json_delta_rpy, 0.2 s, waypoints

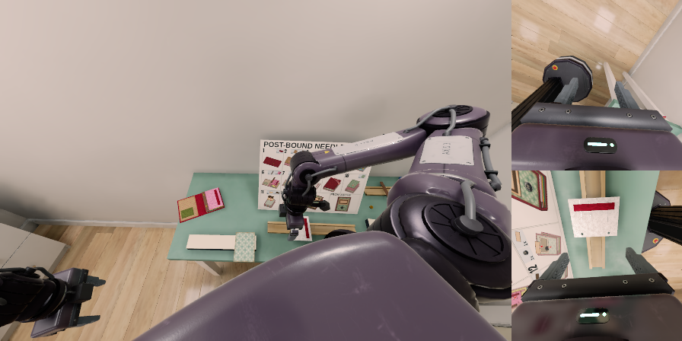R 273 -258 874, 0 0 -100, -88 47 0, 108. L 330 329 919, 0 0 -100, 99 -15 0, 70. Base. Head -29 52. Camera 120 -36 1485, 54 -30 -79, -48 -88 0

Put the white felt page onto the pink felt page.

{"right": {"position": {"x": -16.1, "y": -26.5, "z": -5.4}, "rotation": {"roll": 0.0, "pitch": 0.0, "yaw": -2.0}}, "left": {"position": {"x": 0.1, "y": 0.1, "z": -0.1}}, "head": {"pan": 0.1, "tilt": 0.0}}
